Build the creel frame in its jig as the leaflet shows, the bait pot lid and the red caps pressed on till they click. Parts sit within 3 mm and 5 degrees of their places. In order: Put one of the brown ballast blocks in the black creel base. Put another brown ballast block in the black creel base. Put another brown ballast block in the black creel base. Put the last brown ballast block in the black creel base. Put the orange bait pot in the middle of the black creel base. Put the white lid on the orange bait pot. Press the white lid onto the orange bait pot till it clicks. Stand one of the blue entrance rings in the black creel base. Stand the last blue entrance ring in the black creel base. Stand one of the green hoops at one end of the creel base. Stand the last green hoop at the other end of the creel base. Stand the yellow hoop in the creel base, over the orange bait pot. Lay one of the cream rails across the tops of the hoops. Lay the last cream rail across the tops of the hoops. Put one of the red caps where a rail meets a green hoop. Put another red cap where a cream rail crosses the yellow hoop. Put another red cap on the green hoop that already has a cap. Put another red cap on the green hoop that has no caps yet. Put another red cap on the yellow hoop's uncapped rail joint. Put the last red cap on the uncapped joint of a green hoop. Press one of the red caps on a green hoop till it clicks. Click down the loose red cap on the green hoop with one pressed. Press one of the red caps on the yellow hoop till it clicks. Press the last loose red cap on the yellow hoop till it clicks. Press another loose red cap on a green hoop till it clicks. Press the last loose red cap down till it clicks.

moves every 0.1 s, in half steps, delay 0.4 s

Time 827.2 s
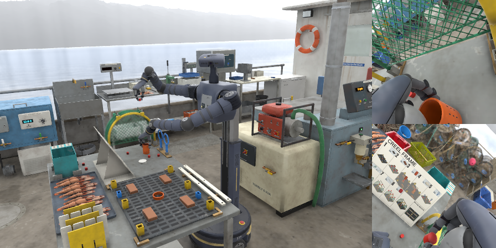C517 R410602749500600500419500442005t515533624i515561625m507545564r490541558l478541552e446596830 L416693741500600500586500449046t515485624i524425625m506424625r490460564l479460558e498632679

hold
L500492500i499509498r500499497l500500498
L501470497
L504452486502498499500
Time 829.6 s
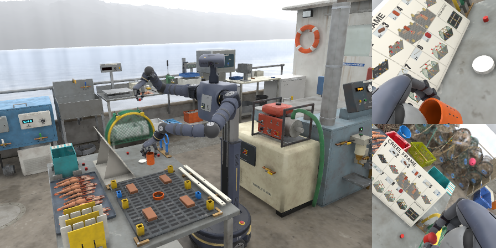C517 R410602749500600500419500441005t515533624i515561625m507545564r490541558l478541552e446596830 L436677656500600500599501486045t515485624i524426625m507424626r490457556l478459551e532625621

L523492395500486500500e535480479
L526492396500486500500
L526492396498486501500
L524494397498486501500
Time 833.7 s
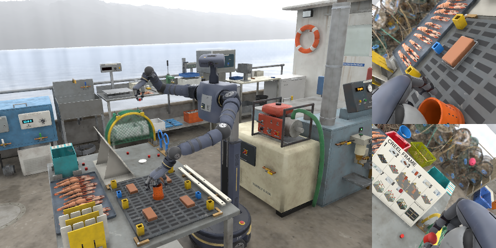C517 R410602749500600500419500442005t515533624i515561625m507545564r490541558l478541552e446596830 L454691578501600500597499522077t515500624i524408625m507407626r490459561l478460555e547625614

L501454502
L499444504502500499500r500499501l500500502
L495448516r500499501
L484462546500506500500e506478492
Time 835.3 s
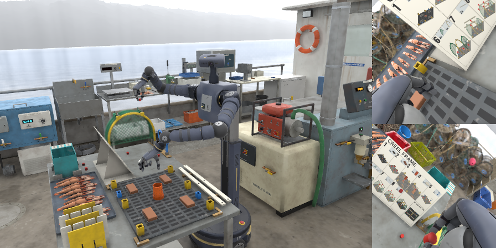C517 R410602749500600500419500442005t515533624i515561625m507545564r490541558l478541552e446596830 L439682622501600500600499504079t515500625i524407625m507407626r490460566l479461560e543623615

L469512600500512500500e453510535
L468514598500512500500e450506538
L468514598501512502500
L468514598501512502500
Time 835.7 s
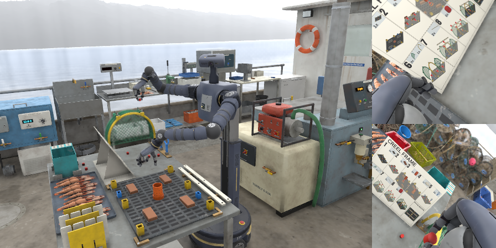C517 R410602749500600500419500442005t515533624i515561625m507545564r490541558l478541552e446596830 L432685644501600500600499495079t515500625i524407625m507407626r490460566l479461560e534627621

L469514600500512500500
L469514600500512500500
L470514597500510500500
L472514590501510502500e457504559
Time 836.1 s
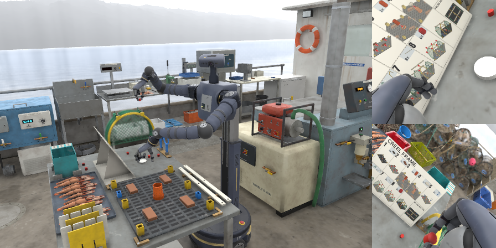C517 R410602749500600500419500442005t515533624i515561625m507545564r490541558l478541552e446596830 L425688666500600500599500486079t515500625i524407625m507407626r490460566l479461560e523629629

L476512578501510502500
L481506557501508502500
L488504538
hold
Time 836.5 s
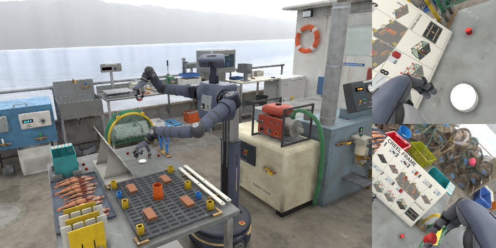C517 R410602749500600500419500442005t515533624i515561625m507545564r490541558l478541552e446596830 L418691687501600500598499478079t515500625i524407625m507407626r490460566l479461560e513632642

hold
L501500497500500500500
hold
L500506500t500498500
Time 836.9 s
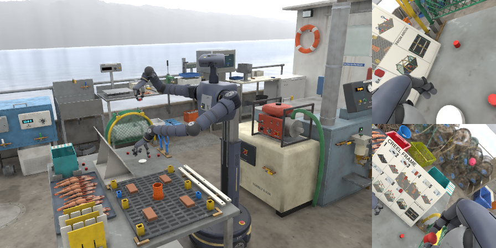C517 R410602749500600500419500441005t515533624i515561625m507545564r490541558l478541552e446596830 L414693699500600500596500473079t515500625i524407625m507407626r490460566l479461560e507632652

L501522497t500495500i500503500m500502499
L501536497t500499500i500502500m500501500
L502540499500502500500t500498500m500502500
L502540499t500491500i499505500m500505500r500500498l500500498
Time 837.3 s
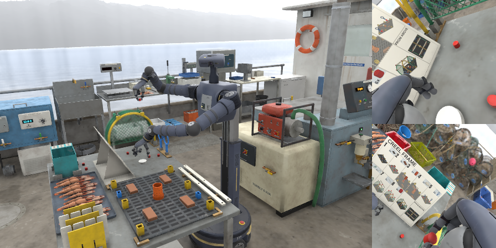C517 R410602749500600500419500441005t515533624i515561625m507545564r490541558l478541552e446596830 L414693699500600500596500473079t515500625i524407625m507407626r490460566l479461560e507632652

L502532499t500499500i500501500m500501500r500500501l500501500
L502522499t500493500i500505500m500504500r500500499l500500499
L500510500t500503500i500499500m499500500r500500501l501500501
Lt500503500
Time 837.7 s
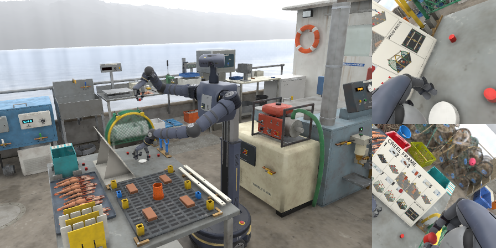C517 R410602749500600500419500442005t515533624i515561625m507545564r490541558l478541552e446596830 L415700698500600500596500473073t515497625i524409625m507408625r490460566l479461560e507635654

Lm500499500
hold
hold
hold
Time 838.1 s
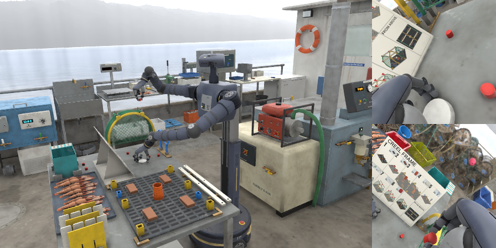C517 R410602749500600500419500442005t515533624i515561625m507545564r490541558l478541552e446596830 L415704698500600500596500472066t515493625i524412625m506412625r490460565l479461559e508638656

L500502500
hold
L502502499m500499501
Lm500498501
hold
L499504498t500499500i500502500m500502500
Lt500490500i500511500m500511500
Lt500489500i500512500m500512500
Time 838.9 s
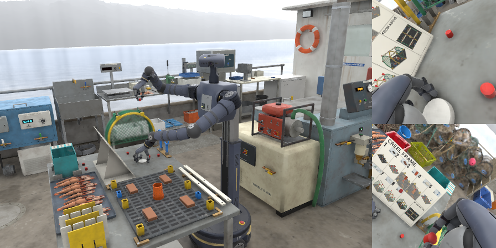C517 R410602749500600500419500441005t515533624i515561625m507545564r490541558l478541552e446596830 L415704698500600500596500472070t515496625i524411625m506411625r490460566l479461559e508638656

Lt500490500i500512500m500512500
Lt500502500i500499500m500505500
L502504499t500497500i500501500m500501500
Lt501490499i500503499m500503499r500500498l500500498
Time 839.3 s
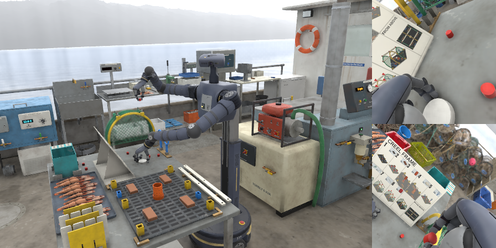C517 R410602749500600500419500442005t515533624i515561625m507545564r490541558l478541552e446596830 L415704698500600500596500472060t515491625i524417626m506416625r490460566l479461559e508638656

Lt501484498i499508499m500505499r500500497
Li499507499l500500497
Lt501485498i499509499m500509498r500500497
Lr500500497l501499498
Lr500500497l501499498
hold
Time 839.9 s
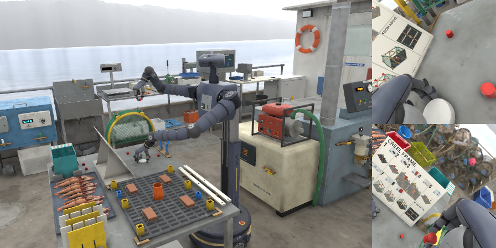C517 R410602749500600500419500442005t515533624i515561625m507545564r490541558l478541552e446596830 L415704698500600500596500472053t515489624i524421625m506420625r490460564l479461558e508638656

L502502499r500500497l500500498
L502484499
L502462495m499508499r499499497l500500498
L507444477500496500500e503472461
L515440452500494500500
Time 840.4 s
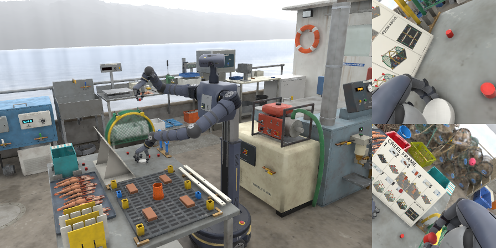C517 R410602749500600500419500442005t515533624i515561625m507545564r490541558l478541552e446596830 L415704698500600500596500472053t515488624i524421625m507420625r491460560l479460555e508638656

L523448426500492500500t500485499r500499499l500499499
L529462412500490500500
L530470403500488500500
L532474402500488500500r500498499l500499499
